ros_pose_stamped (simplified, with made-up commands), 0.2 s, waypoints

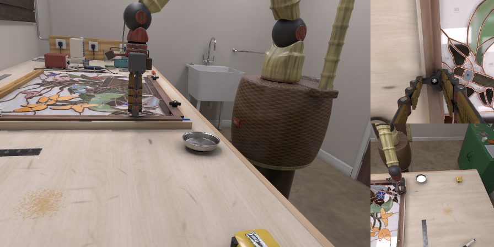R 638 124 969, 0 0 -100, -2 -100 0, 40. Camera 701 966 1209, -26 -91 -32, -97 24 9
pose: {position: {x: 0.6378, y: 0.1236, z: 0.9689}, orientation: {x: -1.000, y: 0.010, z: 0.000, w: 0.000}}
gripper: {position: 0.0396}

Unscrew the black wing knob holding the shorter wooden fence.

pose: {position: {x: 0.6376, y: 0.1238, z: 0.9691}, orientation: {x: -1.000, y: 0.010, z: 0.000, w: 0.001}}
gripper: {position: 0.0627}
